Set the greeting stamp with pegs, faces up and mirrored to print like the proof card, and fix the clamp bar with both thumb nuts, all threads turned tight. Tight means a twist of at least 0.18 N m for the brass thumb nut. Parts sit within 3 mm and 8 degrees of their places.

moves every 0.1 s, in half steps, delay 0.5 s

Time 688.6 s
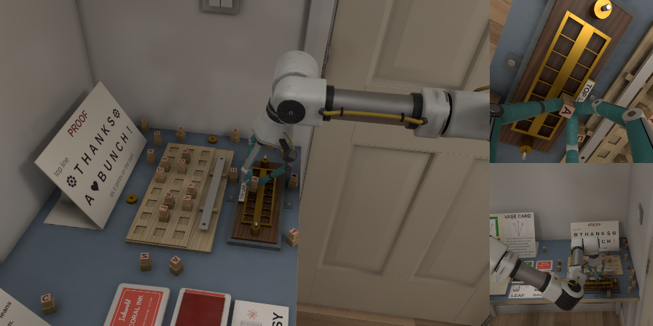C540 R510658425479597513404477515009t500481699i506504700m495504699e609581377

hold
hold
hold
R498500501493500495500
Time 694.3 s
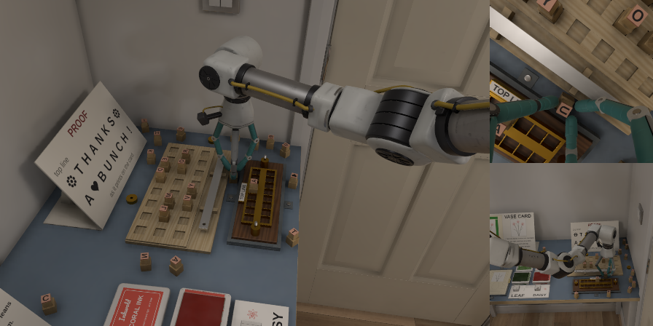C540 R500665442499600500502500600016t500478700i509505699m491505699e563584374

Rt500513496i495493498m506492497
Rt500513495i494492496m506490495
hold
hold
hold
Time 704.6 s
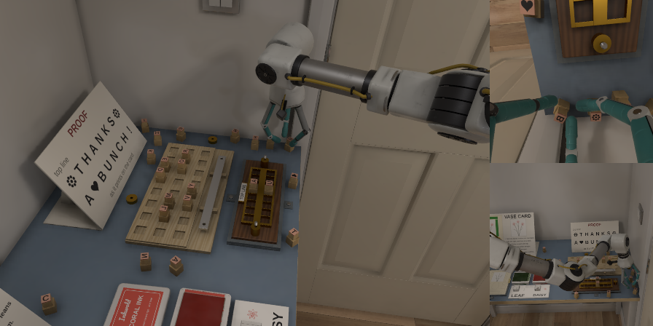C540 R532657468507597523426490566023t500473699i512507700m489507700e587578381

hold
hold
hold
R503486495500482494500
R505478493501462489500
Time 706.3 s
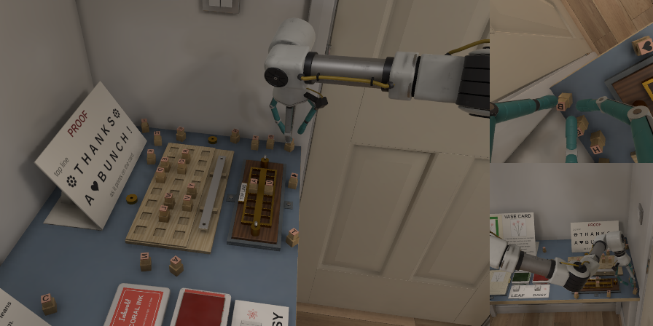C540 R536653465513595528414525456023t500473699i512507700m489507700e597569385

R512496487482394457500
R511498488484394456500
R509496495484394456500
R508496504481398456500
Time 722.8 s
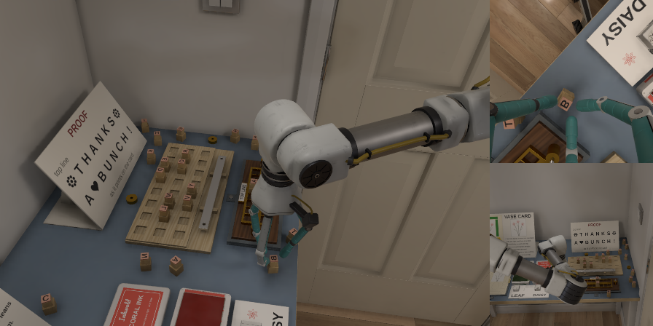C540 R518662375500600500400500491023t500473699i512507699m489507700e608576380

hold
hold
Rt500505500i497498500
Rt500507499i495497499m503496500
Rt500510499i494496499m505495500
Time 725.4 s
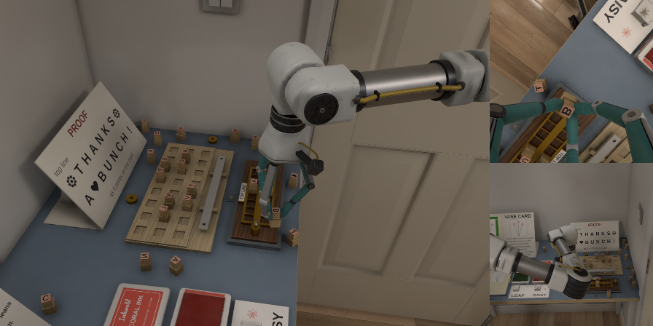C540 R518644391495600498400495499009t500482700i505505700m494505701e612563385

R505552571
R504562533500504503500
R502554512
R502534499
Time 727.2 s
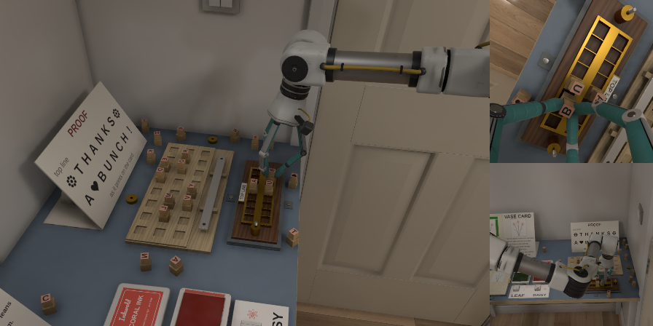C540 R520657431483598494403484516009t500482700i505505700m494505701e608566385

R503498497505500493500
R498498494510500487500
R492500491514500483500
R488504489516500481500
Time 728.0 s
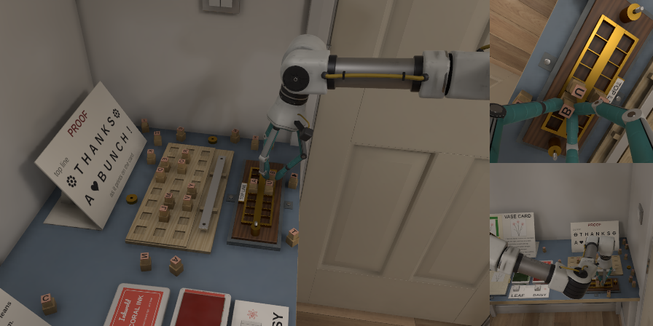C540 R520658431487599499402488516009t500482700i505505700m494505701e607568384

hold
hold
Rt500489500i505503500m495503500
Rt500487499i509505500m491505500
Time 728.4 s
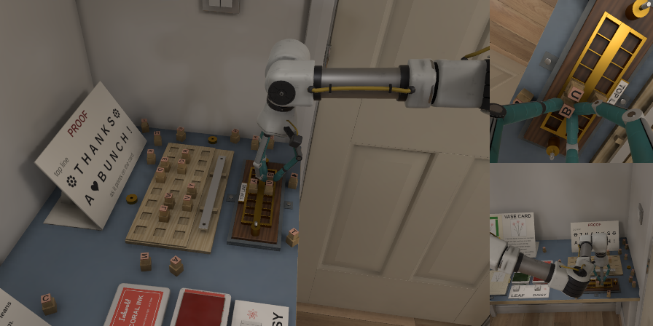C540 R519659430495600505401495515009t500482700i505505700m494505701e603570384

Rt500488499i511507500m489507500
Rt500494500i505503500m494504500
Rt500502500i499499500m501499499
Rt500504501i496497500m504497499
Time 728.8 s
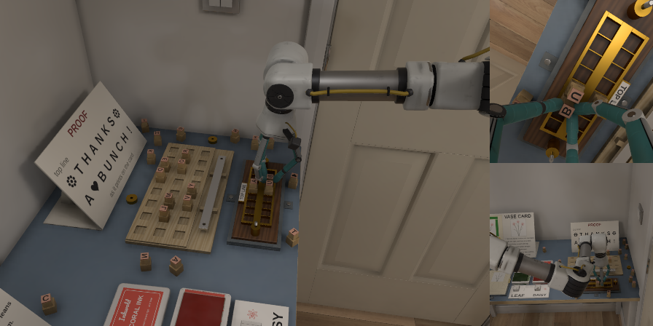C540 R519660430496600506401495515009t500481700i505505700m494505701e603571384

Ri497497500m504497499
Rm502498500
Rt500501500
hold
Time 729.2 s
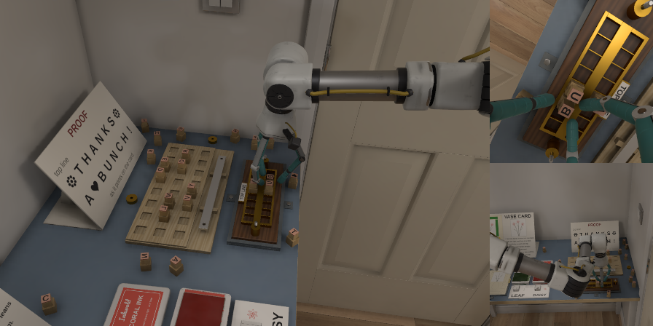C540 R519660430496600506401495515033t500469699i515510700m485510701e603571384

hold
R502474499
R500452500500506500500
R499436514503534503500
R499438527504566505500
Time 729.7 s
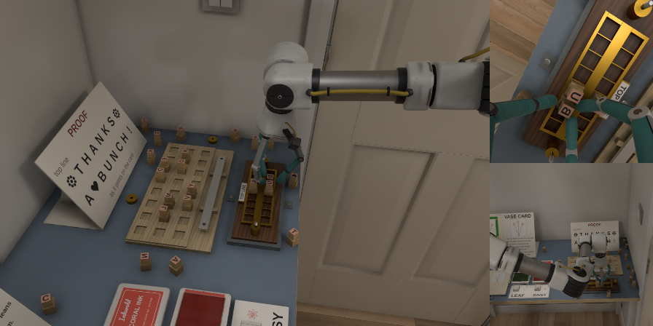C540 R519660430496600506401495515023t500473700i511507699m489507700e603571384

R498456541504594507500
R498476547503608510500
R497492549503614513500e475520495
R497496549504616515500e474522494
R497498549506616516500e472524492
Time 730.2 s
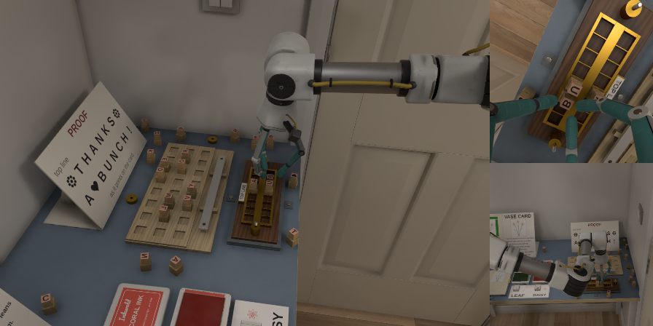C540 R519653432496600507404494526023t500473700i511507699m489507700e604568385

R497498549506616516500
R497498549506614519500
R497496549504614520500
R497496549504614523500
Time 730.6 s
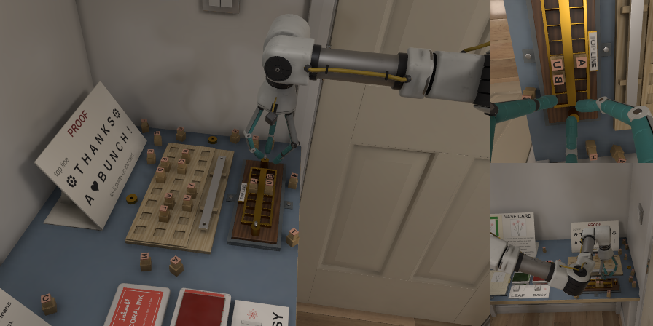C540 R519649440495599511432489573023t500473700i511507699m489507700e601570384

R497496549505614525500
R497498549505614525500
R497498549505614527500e454520489
R497498549503614529500
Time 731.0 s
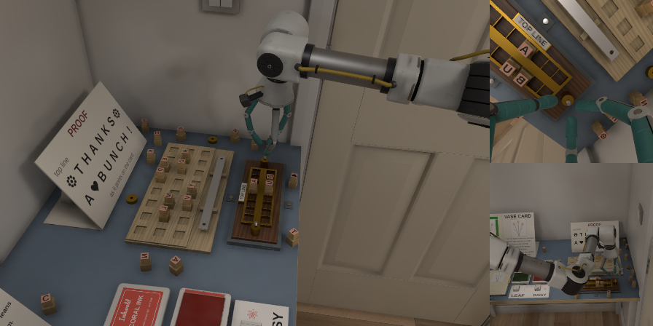C540 R518649449495599516497484599023t500473700i511507699m489507700e596574383

R499498548505612530500
R498508547503608531500
R499522543505600530500
R499536530502572521500
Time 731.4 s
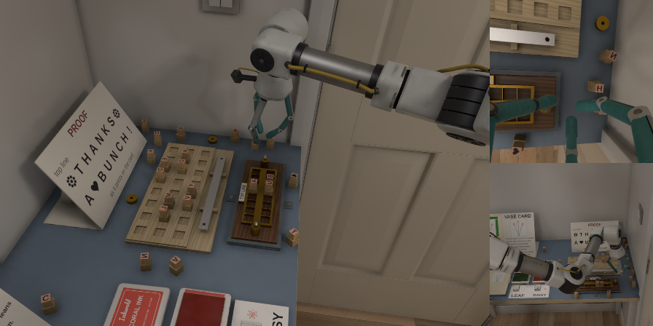C540 R517649460494597522570488571023t500473700i511507699m489507700e587580380

R500542516503542513500
R501528504
R502512499
hold
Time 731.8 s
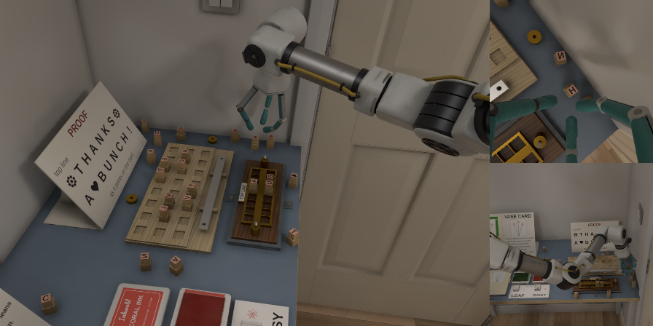C540 R517649469493596527598501519023t500473700i511507699m489507700e581583378

hold
hold
hold
hold
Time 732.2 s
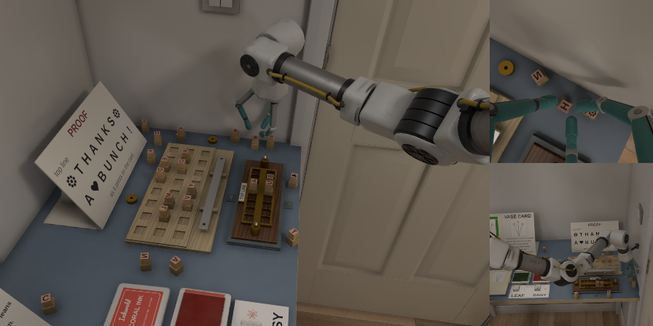C540 R516656474493595530598512485023t500473700i511507699m489507700e575585376

R502494493
hold
hold
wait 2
R503514497
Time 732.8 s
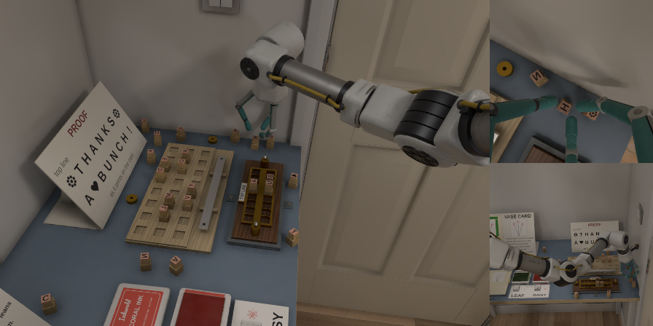C540 R516657474493595530598512485023t500473700i511507699m489507700e575585376

R503530497502500499500
R502542496e480498498
R499538496e480496498
R499524496
hold
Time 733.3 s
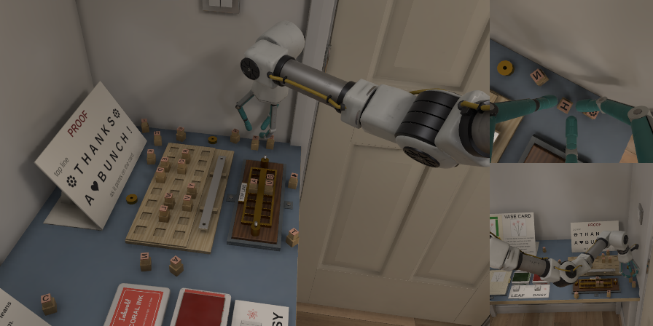C540 R517657473493595530598512485023t500473700i511507699m489507700e575586376

R502500496
hold
hold
Rt500509500i494497500m506496500
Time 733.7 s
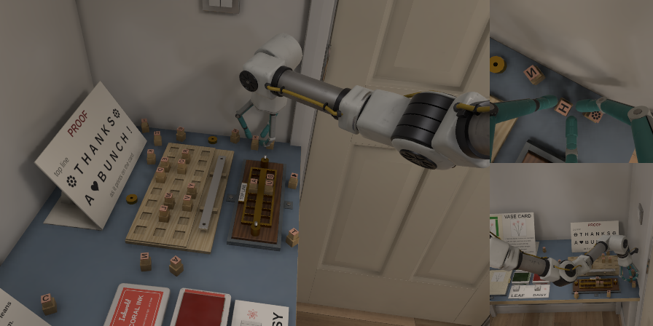C540 R517664474494595531598511485023t500473700i511507699m489507700e574586375

hold
Ri495497500
Rt500506499m503498499
Rt500508498i497496499m503496498
Rt500511498i496494499m504495498
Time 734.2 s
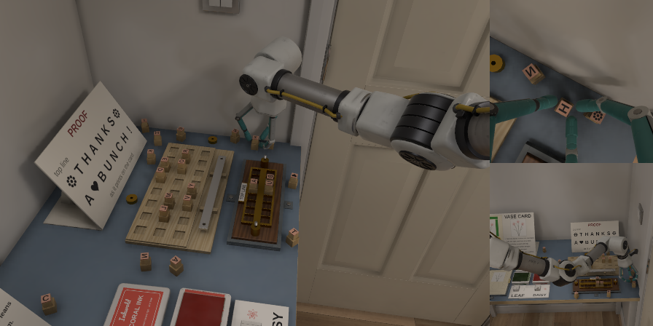C540 R517665473494595531598511485020t500475700i510506699m490506700e573586375

Rt500512497i495492498m504493497
Rt500514496i495491497m505491496
Rt500514496i495490496m505489496
hold
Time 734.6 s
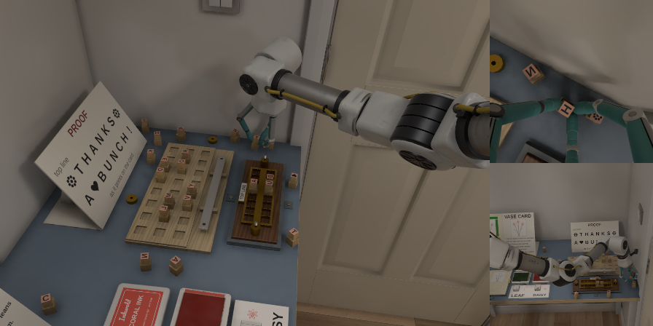C540 R517665473494595531598511485011t500480700i506505700m494505700e573586375

hold
R502472496
R502446496
R502414496500500500500
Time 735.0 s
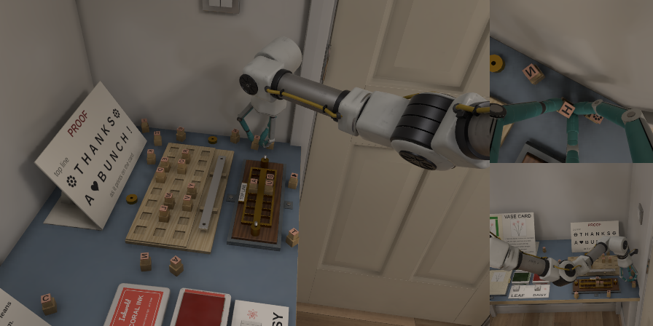C540 R517665473494595531598511485010t500481700i506505700m494505700e573586375

R501398486499500498500
R497402456495498494500
R491422416491494487500e518500503
R486454378488492479500e515512493
R485476358484490475500
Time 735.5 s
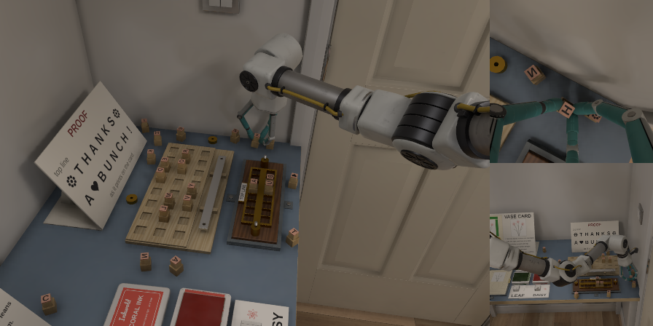C540 R517660473494595531598511485010t500481700i506505700m494505700e575585375

R483496350481490474500
R485508355482490476500
R488532387486492480500
R493552424490496488500e490522479
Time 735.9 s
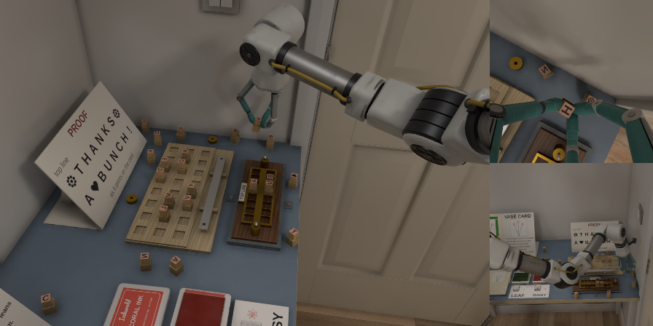C540 R516646467496596529599508487010t500481700i506505700m494505700e579585376

R496562461494498492500e494514487
R500556484
R502536493
hold
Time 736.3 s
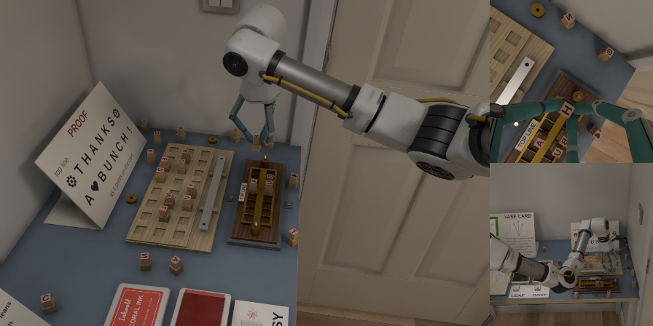C540 R514644442508598520599493493010t500481700i506505700m494505700e580590372

hold
R500498497
hold
hold
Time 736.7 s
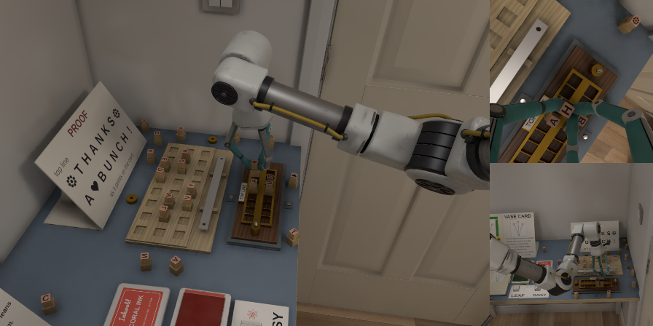C540 R514655432514598516599486495010t500481700i506505700m494505700e578594369

R499500493497498497500
R498506491496498495500
R498508491
R499506496
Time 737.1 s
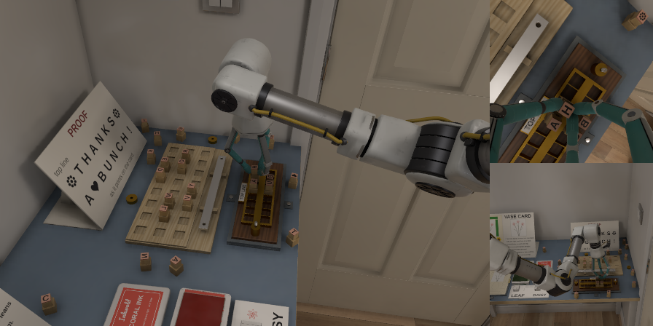C540 R514656432514598516599486495010t500481700i506505700m494505700e579594368

R500502497499500498500
R500500497500500500500
R499500498501500502500
R500500500504500505500
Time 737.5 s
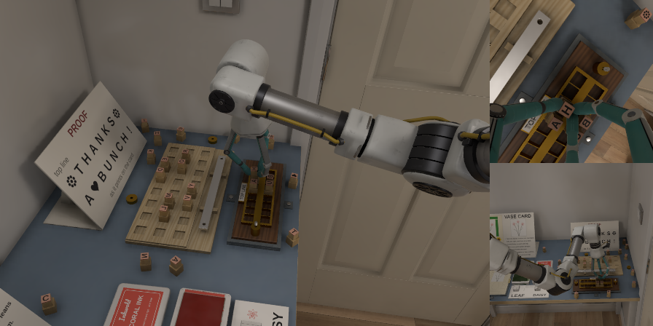C540 R513657431516598514599484496010t500481700i506505700m494505700e577594368

R503500497509500508500
R506500492513500510500
R505502490512500508500
hold
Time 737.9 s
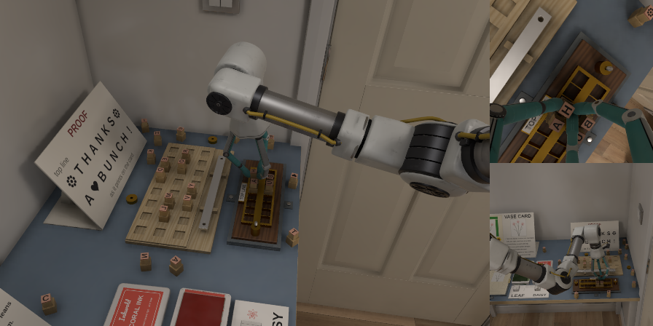C540 R513658431516598514599484496010t500481700i506505700m494505700e576594368

hold
hold
hold
hold
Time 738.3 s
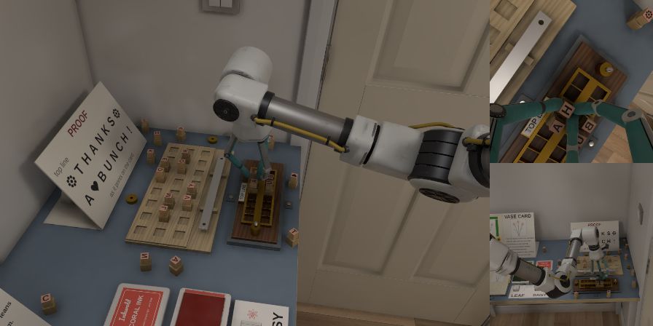C540 R513659431512597519599489496010t500481700i506505700m494505700e580596367

hold
R499498498
hold
hold
R503500495508500506500
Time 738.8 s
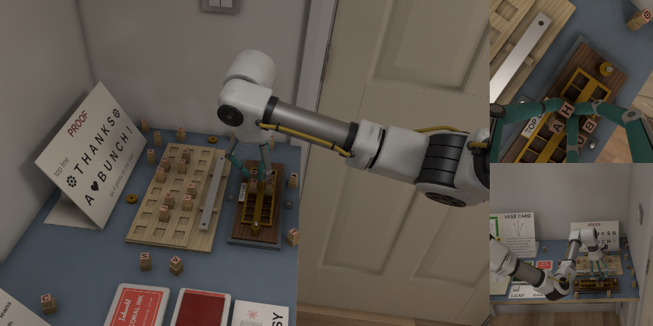C540 R513659431511597521599490495010t500481700i506505700m494505700e582597366

R505504490512500511500e533520480
R507508489512500511500t500501500i500498500m501497500e528526474
R505508493507500505500t500502499i500497499m501495499e506522476
R502506496t500504498i500495499m502493499
Rt500507497i499494498m502492498
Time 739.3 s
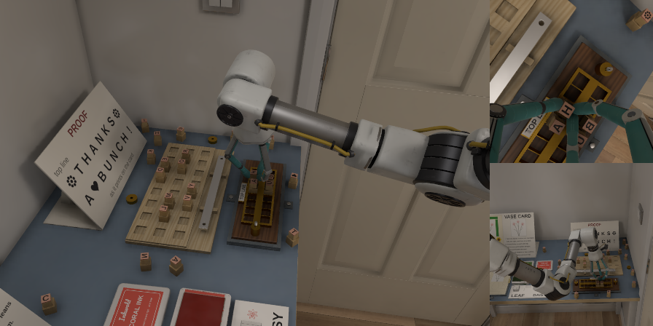C540 R513659431510597522599490495010t500481700i506505700m494505700e583597366

Rt500509497i499492498m502490498
R500500497t500510497i498491497m503489497
hold
Rt500491500i505503500m495503500
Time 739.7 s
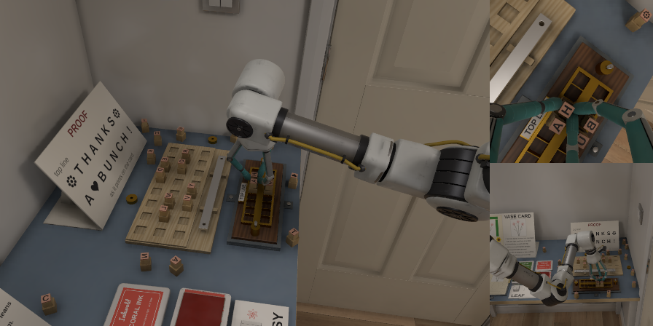C540 R514660431506596527600495495011t500480700i506505700m494505700e586601362

Rt500487499i509505500m491505500
Rt500487499i512507500m488507500
Rt500494500i507504501m489507501
Rt500503501i499499501m500500501
Rt500506501i495497500m507496500
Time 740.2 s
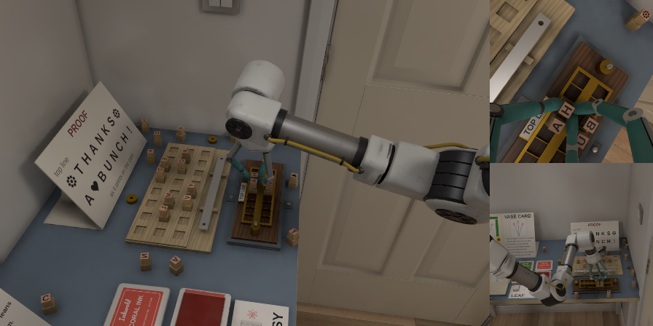C540 R514660431506596527600495495010t500480699i506504699m494504700e586601362

Ri494497500m512493500
Rm507495499
Ri499499500m501499500
Rm497501499
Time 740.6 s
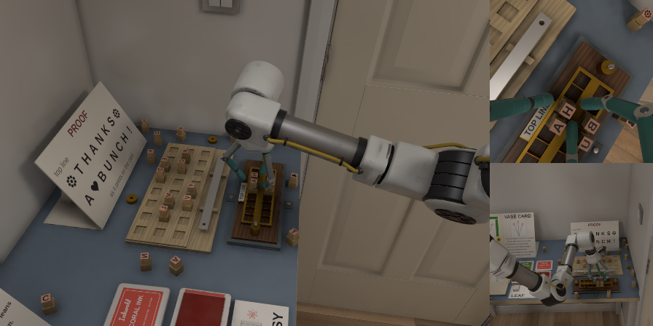C540 R514661431506596527600495495035t500468699i516510700m482511700e586601362

Rm494502499
Rm497501500
hold
Rm501500501
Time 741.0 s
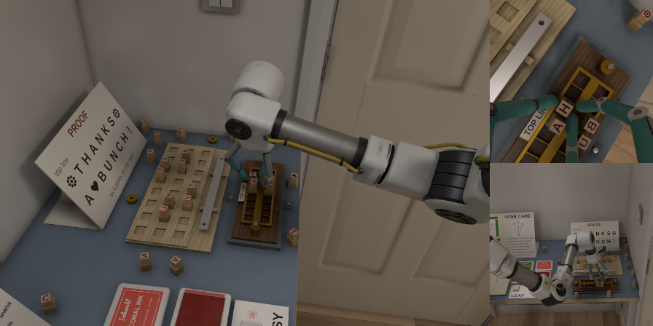C540 R514661431506596527600495495020t500473699i511507700m492505700e586601362

R500494497
R500484497
R500472497
R502464499
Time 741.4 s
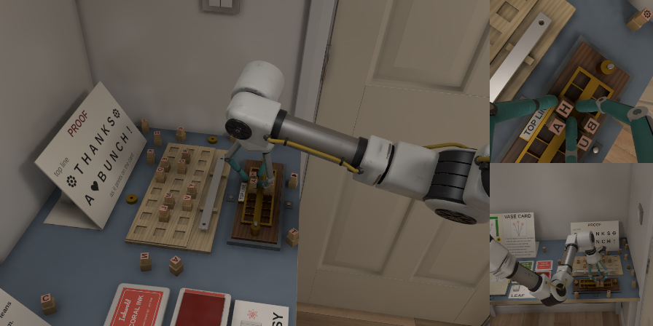C540 R514661431506596527600495495023t500473699i511507700m488507699e586601362

R502464499
R503474497
hold
R500494497
hold
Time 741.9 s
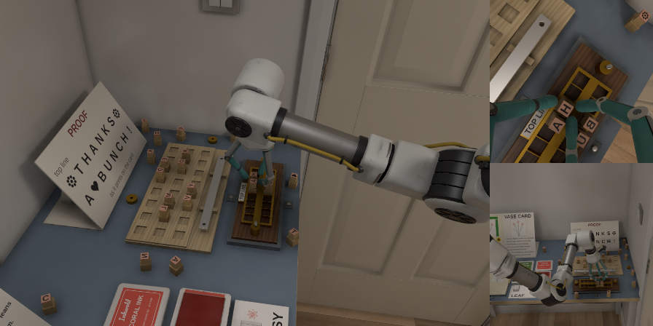C540 R514658431506596527600495495023t500473699i511507700m489507700e586601362

hold
R504480492499496498500
R510464481496490498500
R527460454489474496500
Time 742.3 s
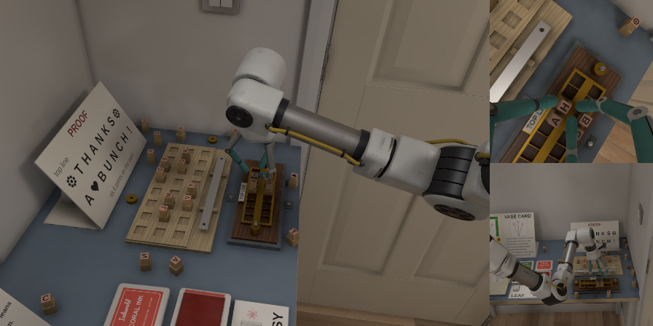C540 R514655431506596527600495495023t500473699i511507700m489507700e586600363

R542472425482458494500e565494503
R558484401476444494500e590494497
R565490388472434495500e600490494
R568494382471430496500e612474502
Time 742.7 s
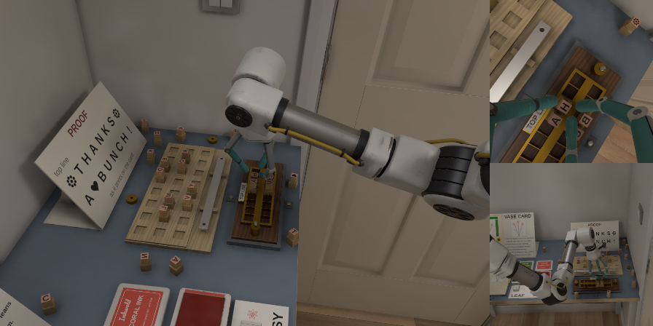C540 R514654431506596526600495495023t500473699i511507700m489507700e585600363

R566500383472430498500e622444520
R555518401476442499500e609434526
R540536424482458500500e578452512
R524546454487476500500
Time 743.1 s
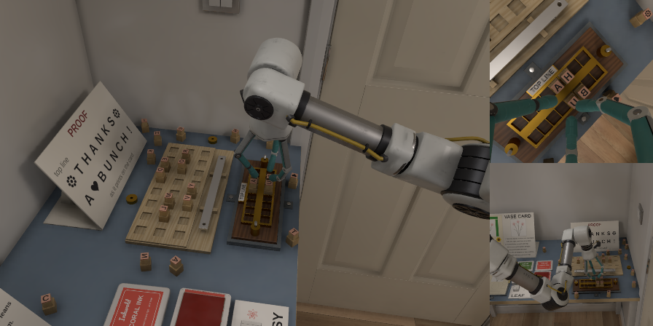C540 R520649420504598519598493517023t500473699i511507700m489507700e595600363

R509544477
R504528492
hold
R500502497
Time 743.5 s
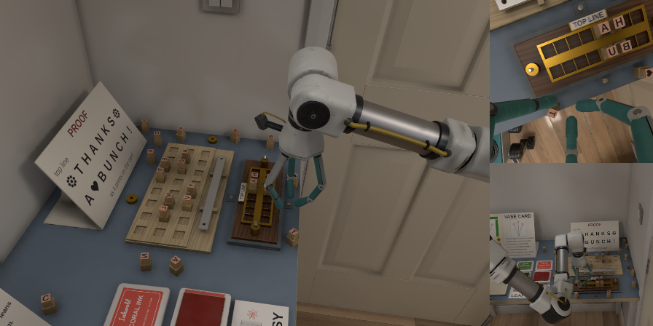C540 R532650398500600504581497559023t500473699i511507700m489507700e618591365

hold
hold
R502510499501500502500
R502524499
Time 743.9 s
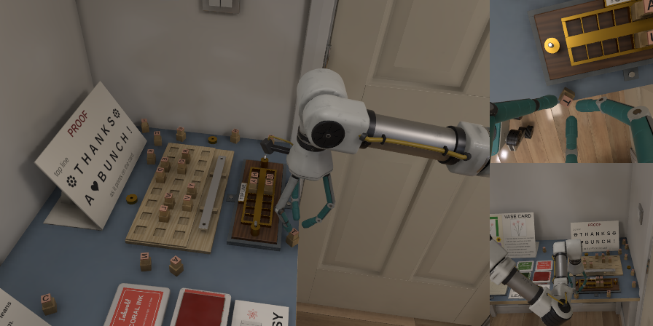C540 R533657393500600500576500565023t500473699i511507700m489507700e620591364

R502534499
R500532500
R500522500
hold
